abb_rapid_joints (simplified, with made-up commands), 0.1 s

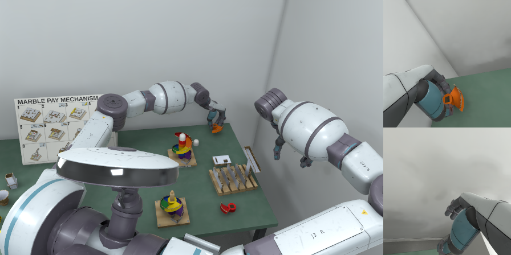R joints 166 52 -117 110 -94 113 -51, 690 -356 260, -1 0 -100, 13 -99 0, 72, tips 21 11 153, 33 105 155, 9 104 155. L joints 131 18 -106 53 99 -45 7, 1041 38 53, 0 0 -100, -88 48 0, 25, tips 22 -34 153, 33 -80 154, 9 -80 154. Torso joints 275. Base. Camera -194 -293 979, 75 28 -60, 38 -92 5
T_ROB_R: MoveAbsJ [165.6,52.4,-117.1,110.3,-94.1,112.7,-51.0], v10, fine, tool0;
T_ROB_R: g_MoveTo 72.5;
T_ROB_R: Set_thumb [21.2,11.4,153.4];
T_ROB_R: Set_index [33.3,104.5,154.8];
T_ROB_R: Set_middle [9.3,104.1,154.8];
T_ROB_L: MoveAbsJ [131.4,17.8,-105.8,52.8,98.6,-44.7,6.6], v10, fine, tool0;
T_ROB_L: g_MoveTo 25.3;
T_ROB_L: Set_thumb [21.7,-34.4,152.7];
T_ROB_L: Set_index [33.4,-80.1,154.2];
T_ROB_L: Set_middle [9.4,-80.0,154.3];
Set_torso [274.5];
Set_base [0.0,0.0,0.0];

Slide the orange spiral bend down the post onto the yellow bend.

T_ROB_R: MoveAbsJ [165.6,52.3,-117.1,110.2,-94.1,112.7,-51.1], v10, fine, tool0;
T_ROB_R: g_MoveTo 72.8;
T_ROB_R: Set_thumb [21.2,11.6,153.4];
T_ROB_R: Set_index [33.2,104.4,154.9];
T_ROB_R: Set_middle [9.2,103.5,154.9];
T_ROB_L: MoveAbsJ [132.2,17.8,-105.5,52.5,99.3,-45.8,6.2], v150, fine, tool0;
T_ROB_L: g_MoveTo 10.7;
T_ROB_L: Set_thumb [22.6,-45.7,150.0];
T_ROB_L: Set_index [32.7,-74.9,152.8];
T_ROB_L: Set_middle [8.8,-74.1,152.3];
Set_base [-0.2,0.0,0.0];
